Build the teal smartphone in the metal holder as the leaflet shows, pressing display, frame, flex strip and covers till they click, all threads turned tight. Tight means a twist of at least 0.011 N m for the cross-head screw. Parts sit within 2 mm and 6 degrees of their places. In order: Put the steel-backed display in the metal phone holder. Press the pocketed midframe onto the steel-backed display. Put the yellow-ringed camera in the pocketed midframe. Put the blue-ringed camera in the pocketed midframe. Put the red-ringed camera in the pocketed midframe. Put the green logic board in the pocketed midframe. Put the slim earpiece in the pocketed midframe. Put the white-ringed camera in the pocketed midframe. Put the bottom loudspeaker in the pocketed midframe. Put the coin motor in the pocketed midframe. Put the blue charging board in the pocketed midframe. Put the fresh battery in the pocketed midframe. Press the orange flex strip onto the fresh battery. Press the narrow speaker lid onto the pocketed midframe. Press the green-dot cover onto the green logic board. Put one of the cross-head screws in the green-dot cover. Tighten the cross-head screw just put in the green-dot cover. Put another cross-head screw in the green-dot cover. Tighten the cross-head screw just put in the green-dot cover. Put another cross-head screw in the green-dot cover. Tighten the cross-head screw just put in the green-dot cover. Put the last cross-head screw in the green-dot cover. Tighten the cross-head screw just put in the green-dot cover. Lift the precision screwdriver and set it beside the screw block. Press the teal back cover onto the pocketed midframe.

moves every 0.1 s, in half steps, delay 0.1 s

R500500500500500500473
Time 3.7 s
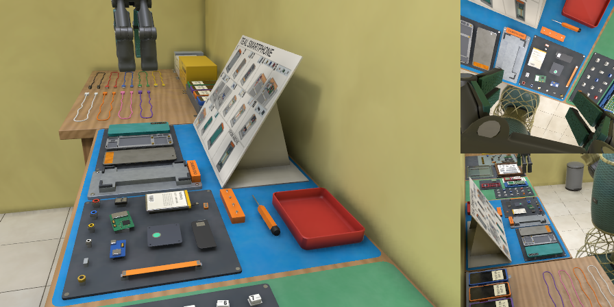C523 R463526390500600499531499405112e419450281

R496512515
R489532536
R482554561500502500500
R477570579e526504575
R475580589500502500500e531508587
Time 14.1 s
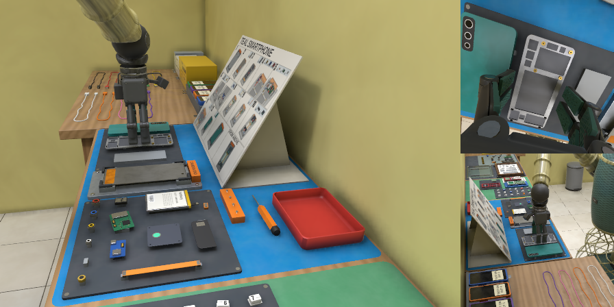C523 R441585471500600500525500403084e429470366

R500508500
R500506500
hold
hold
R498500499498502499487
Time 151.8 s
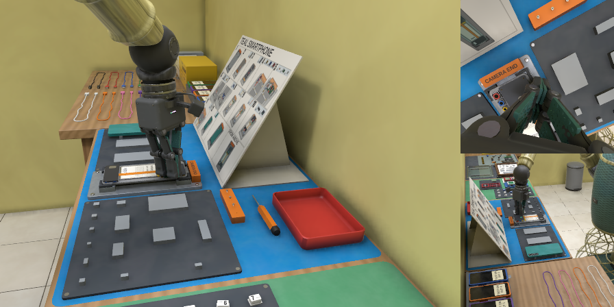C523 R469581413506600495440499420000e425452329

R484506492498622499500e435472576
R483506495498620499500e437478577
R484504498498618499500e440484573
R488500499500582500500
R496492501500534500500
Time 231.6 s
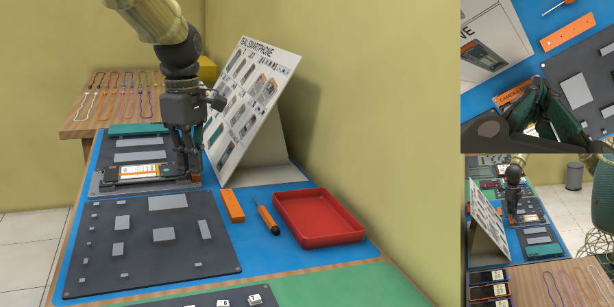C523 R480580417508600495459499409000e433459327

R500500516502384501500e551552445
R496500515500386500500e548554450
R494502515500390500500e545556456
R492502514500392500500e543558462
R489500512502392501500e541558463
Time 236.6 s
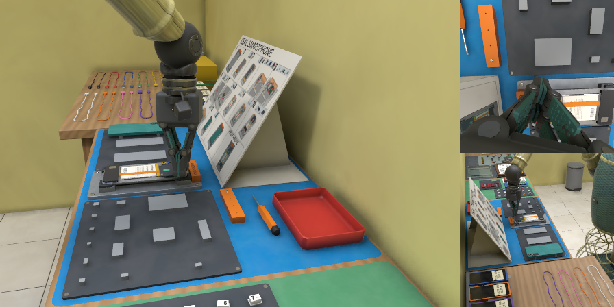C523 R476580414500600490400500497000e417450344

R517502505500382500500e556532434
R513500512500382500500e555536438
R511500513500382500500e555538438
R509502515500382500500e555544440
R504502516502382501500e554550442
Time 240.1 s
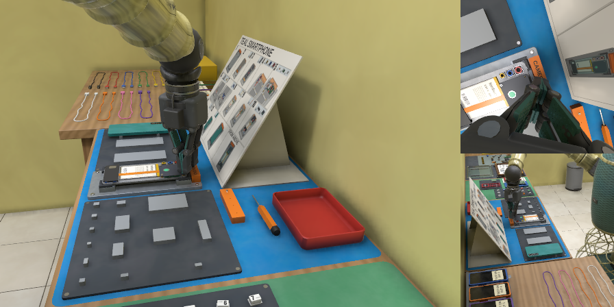C523 R478581422504600507589500454000e454484307

R509508490500612500500e461444538
R505508487500612500500e458444543
R504506486500614500500e454444548
R500506485499618498500e453444554
R496506484499620498500e450448559
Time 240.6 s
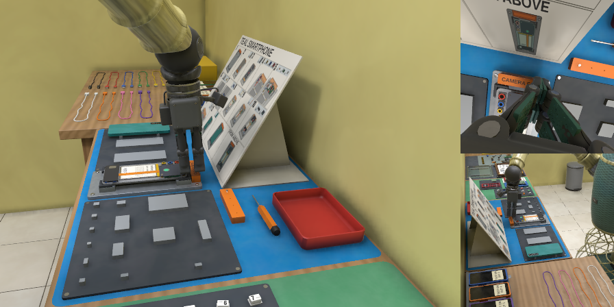C523 R481581418508600500505500400000e443469317

R493506486498622499500e447450563
R489506487500622500500e446456565
R487506488500620500500e444460564
R484506492498620499500e444464566
R483506495498622499500e445470568
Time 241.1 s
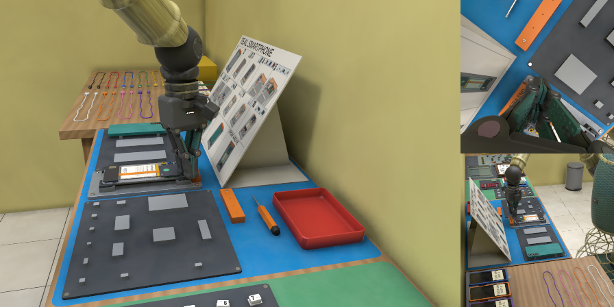C523 R478581415503600492412499452000e429456332

R482504497498620499500e445474568
R487500501498586499500e455480554
R494494500498538499500e469486533
R500492500
hold
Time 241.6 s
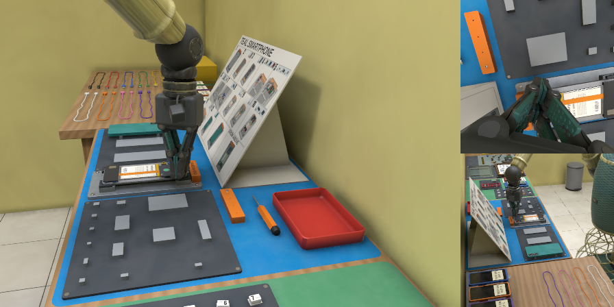C523 R475581414497600491402499522000e417450345

hold
R500498500
hold
hold
R506500500500452500500
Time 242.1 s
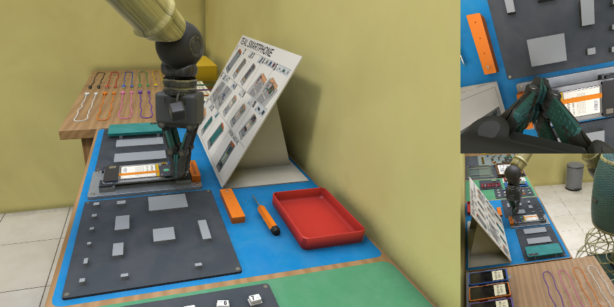C523 R475580414497600491402500522000e416450346

R513500499500402500500e543516447
R516500500500384500500e554524434
R517502505500382500500e556530434
R513502512500382500500e555536438
R511500513500382500500e553540437
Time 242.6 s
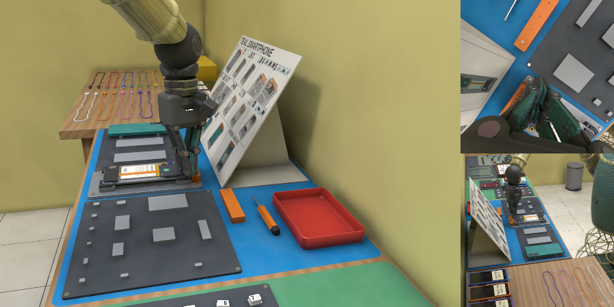C523 R479580415505600492423499436000e427455333

R509500513500382500500e553544439
R504500516502382501500e554548442
R499502518502384501500e553552446
R498502516500386500500e550556451
R494502515500390500500e545556456
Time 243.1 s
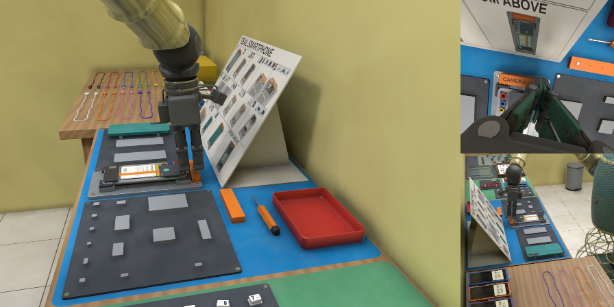C523 R480580419508600501524500403000e442467317

R490500514500392500500e541556461
R489500512500392500500e538556464
R488502507500392500500e538558466
R484502506500392500500e534556472
R483500504501392502500e531554475
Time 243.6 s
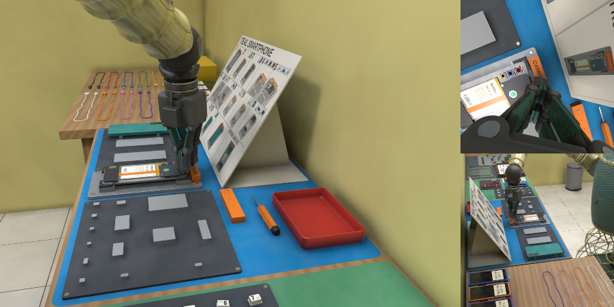C523 R477580422503600507595500470000e453482307

R484500500501394502500e527552476
R486502496500396500500e525550484
R485502494500396500500e522548487
R487500493500396500500e519542490
R488500489500396500500e517540492
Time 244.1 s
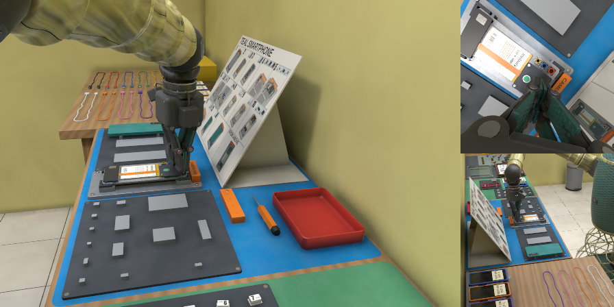C523 R473580422494600506577501564000e460496302

R491500487500398500500e516540494
R493502486500398500500e514536495
R497506489500416500500e511526499
R497512495499456502500
R499514504499508502500
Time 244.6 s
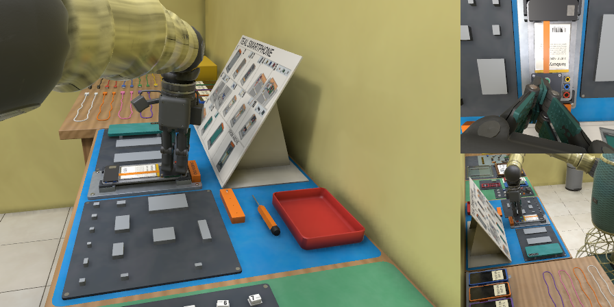C523 R472581418491600500502501600000e464506300

R501514511500560500500e495488503
R503514513500592500500e491478504
R507512514499604502500e488472505
R509512513499606502500e487468509
R512512511499606502500e485466509
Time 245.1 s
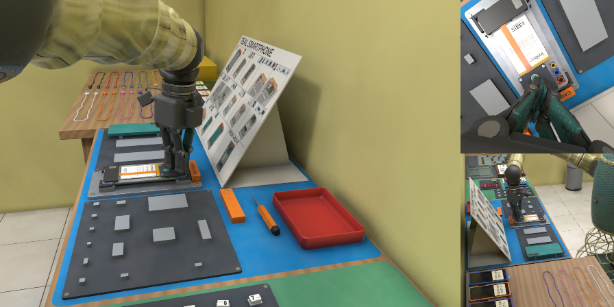C523 R473581421493600505563501578000e462501301

R512512509500606500500e482462512
R513512505500606500500e480458513
R514512504500606500500e479456515
R515512500502606501500e477454519
R513512497502608501500e471450524
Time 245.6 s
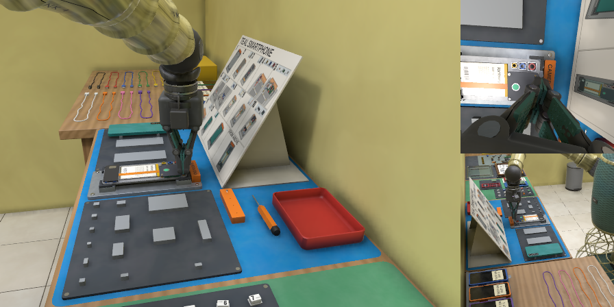C523 R477581423501600508600500492000e457489305

R512512493500610500500e470448529
R511512490500610500500e466446535
R509512490500612500500e463444540
R505512487500614500500e459446545
R504510486500614500500e456446549
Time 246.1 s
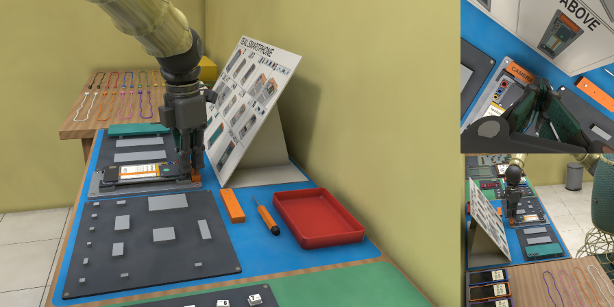C523 R480581420507600504545500411000e448475312

R498510485498616499500e453446554
R496510484498620499500e450448559
R491510485498622499500e447450563
R489510487498622499500e446456565
R486510490498622499500e445460568
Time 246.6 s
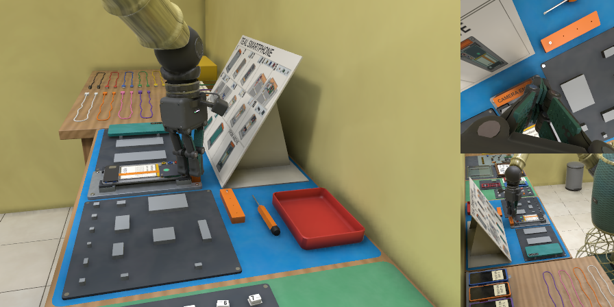C523 R480581416506600495442499419000e435461325

R484510492498622499500e445464568
R483510495498622499500e445468570
R482508499498620499500e445474568
R485502500498586499500e455482554
R494494500498538499500e469486533
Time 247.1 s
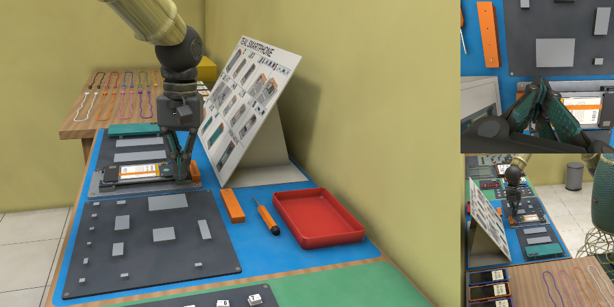C523 R475581414498600491401499514000e421451341

R500492500
hold
R500498500
hold
R500498500500500500513
R509486490500498500500
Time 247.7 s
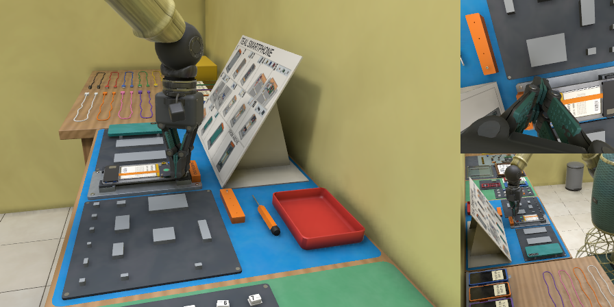C523 R475580414498600491402500522000e417450345

R519470476500492500500
R539470452500478500500
R563484432498460499500e534510432
R584500437498450499500e552526435
R595504461499450498500e560538453
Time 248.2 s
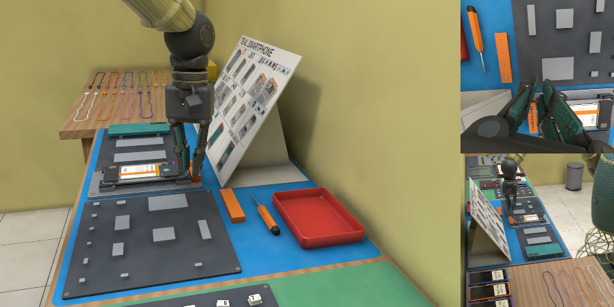C523 R484575405499600490400500505013e420449335

R576514487499462498500e551540480
R546528499498478499500e535534501
R520524503499490498500e518520509
R507510504
hold
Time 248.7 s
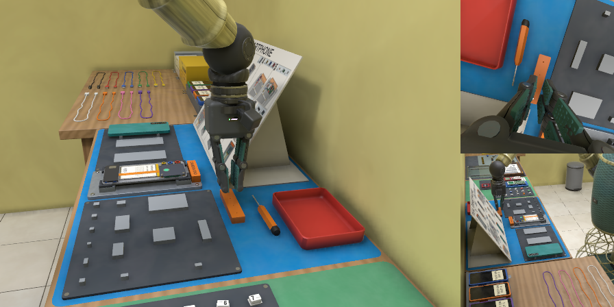C523 R500580400502599490403500476013e431458329

R498500501500500500500
hold
R498508501
R497520505
R497526505
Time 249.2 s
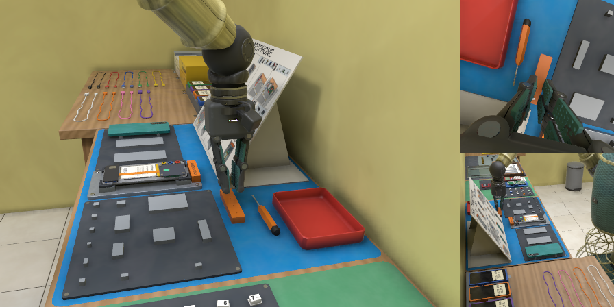C523 R500580400503599490403500476013e432458330

R499522504
R499512502498500499500
hold
hold
R500500500500502500494
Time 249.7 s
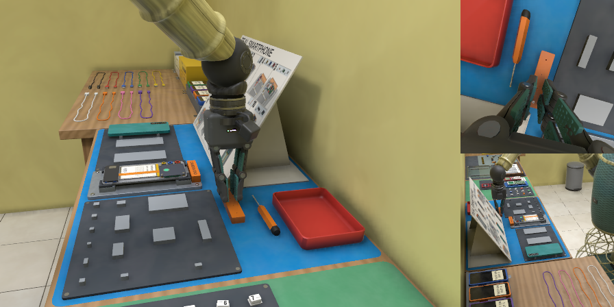C523 R500585401503599489403500475013e433460333

hold
R500500500500500500500
R500500500500500500497
hold
hold
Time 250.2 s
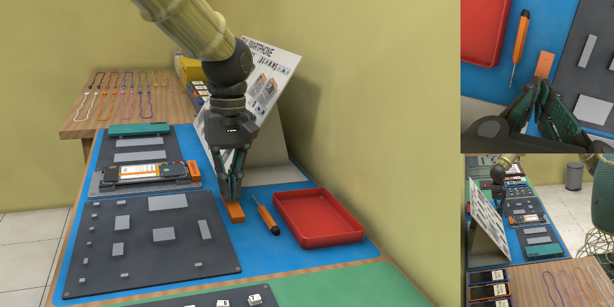C523 R500585401503599489403500476004e433460333

hold
hold
R500490500
R500478500500496500500
R495462503500476500500e497490472
R488456505500452500500
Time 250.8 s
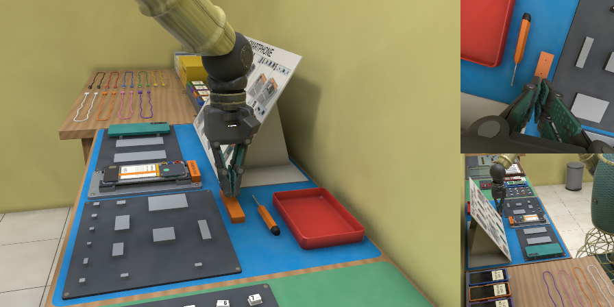C523 R500582401503599489404500473003e432459332

R479466509500428500500
R469478517500414500500e507500448
R466490520500408500500e516510446
R468498521500406500500e522516448
R472502522500406500500e525524451
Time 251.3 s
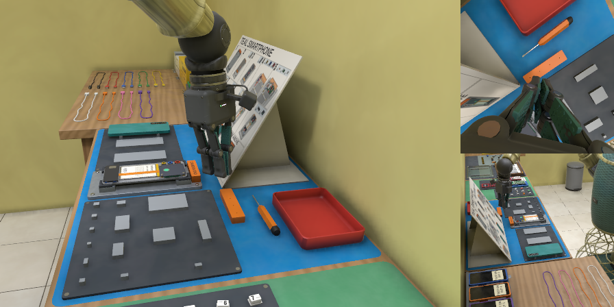C523 R493575405510599494447500415003e433458319

R474502522500406500500e529530452
R476502523500406500500e533536453
R477500523500406500500e534540457
R477500523500406500500e535544461
R477500523500406500500e536546466
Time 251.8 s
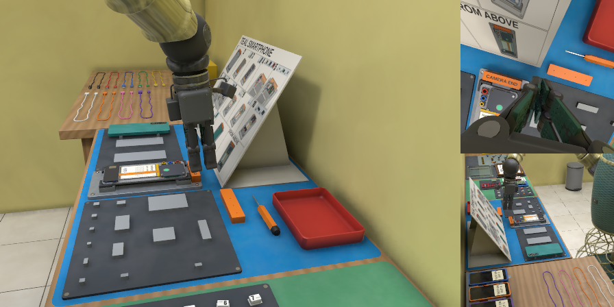C523 R486575411511599504534500406003e441466307

R479500524499406502500e536548472
R479502526499408502500e537552478
R481502526500406500500e536554482
R479502526500406500500e534552490
R479500526500406500500e532550498
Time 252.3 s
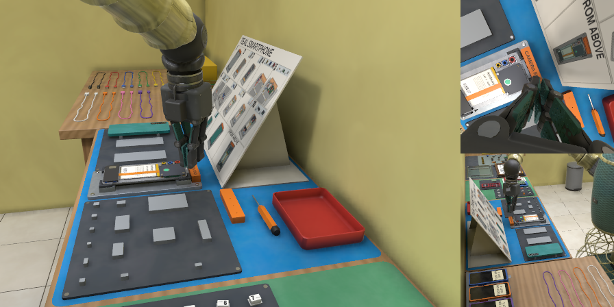C523 R480575417503599510594500467003e451480301

R478500527500406500500e530550504
R476502527500406500500e526546511
R476502529500406500500e524544519
R473502532500406500500e522542526
R473504534500408500500e520538534
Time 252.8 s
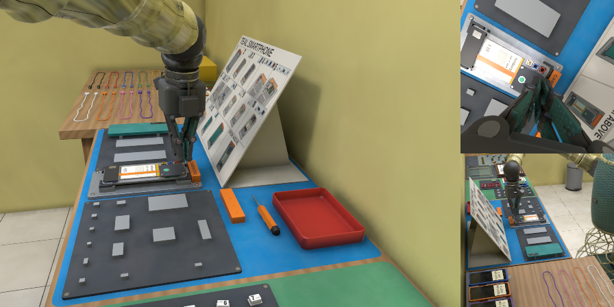C523 R474575425494599509585500552003e458492303

R473512534500420500500e518534536
R475518531500436500500e514528535
R485520517500464500500e509520521
R494514507
hold
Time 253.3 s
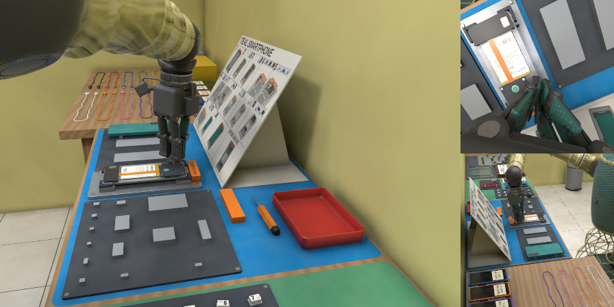C523 R469579432490599504544501590003e462501311

R500502500
hold
hold
R500500500
R500502500
R502504501
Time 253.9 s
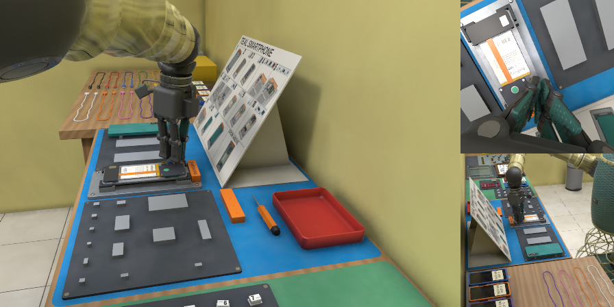C523 R469579432490599504544501590003e463501311

R500506500
R500506500
R500504500
hold
hold
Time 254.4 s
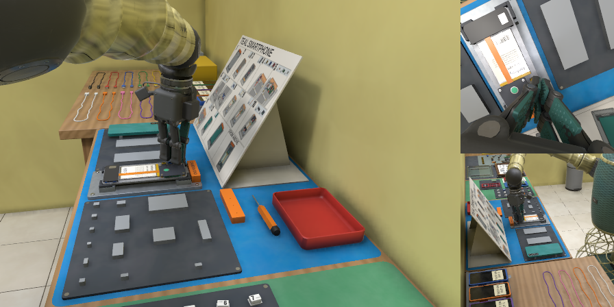C523 R469581431490599504544501590003e463502311

R500502500499500502506
hold
R499502502500500500500
hold
R500498500
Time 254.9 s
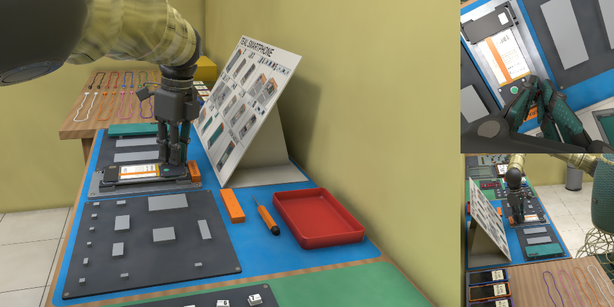C523 R469581431490599504544501590012e463502312

R502492499499500498500
R504488499499500496488
hold
hold
hold
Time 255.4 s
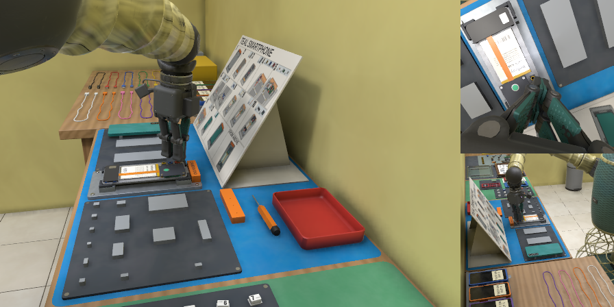C523 R469579431492600503544501590000e462500312

R500504500
R498512499
R501514502500524500500e500500500
R506508508500564500500e493484504
R510508511500594500500e485468509
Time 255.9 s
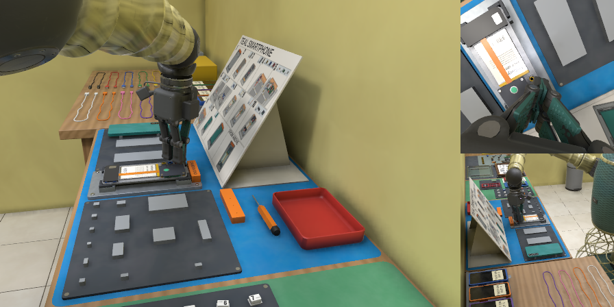C523 R470580432493600505556500583000e462500312

R512506509499606502500e480460511
R515506506499608502500e478456515
R515506504500608500500e475450518
R515506500498610499500e472448522
R513506497498610499500e467446524
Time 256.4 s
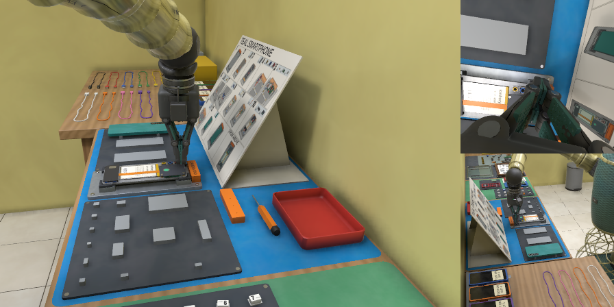C523 R474581434500600508600500499000e457489315

R514506495500610500500e463444530
R511506490500610500500e460442533
R509506490500608500500e457444538
R507506487498610499500e454446544
R504506485498612499500e450446549
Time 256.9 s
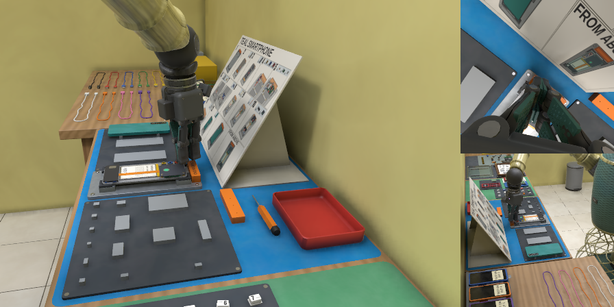C523 R477581431506600504552500415000e447474323

R500504484498614499500e445446552
R496504484498618499500e442450557
R494504484498620499500e441454561
R491504485499620498500e440458563
R488504489499620498500e440462563
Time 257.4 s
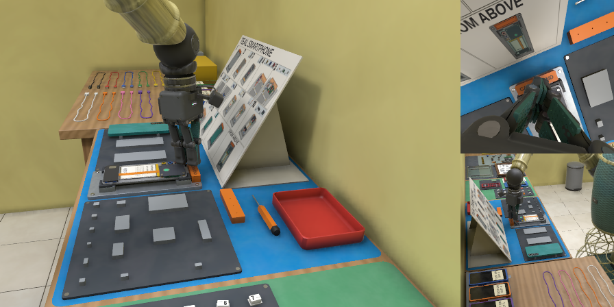C523 R477581427506600495448499414000e432460336

R484504490500620500500e440468565
R485500494500602500500e447476554
R490494497498556499500
R498490499
hold
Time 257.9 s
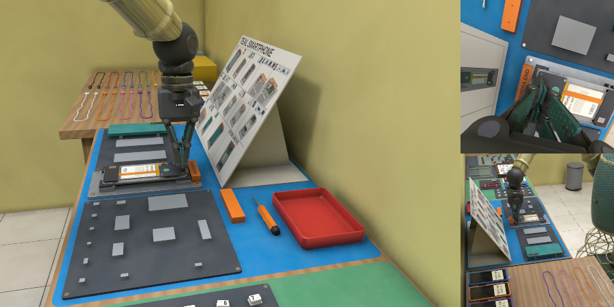C523 R474580425502600491402500478000e419453349

hold
hold
R506498502500450500500
R513498505500402500500e551522447
R514500508500384500500e564532436
